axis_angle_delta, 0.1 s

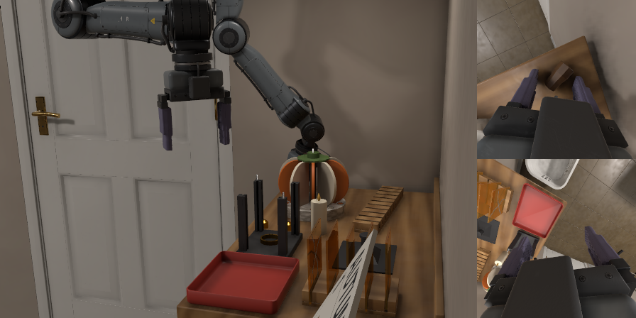R 160 -350 1120, 0 0 -100, -78 -62 0, 94. L 167 419 817, -28 19 -94, 56 83 0, 62. Base. Camera 542 -1247 1310, -31 92 -23, 95 31 -3

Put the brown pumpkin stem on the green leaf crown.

right position: 0.0 0.0 0.0
left gripper: 2.2
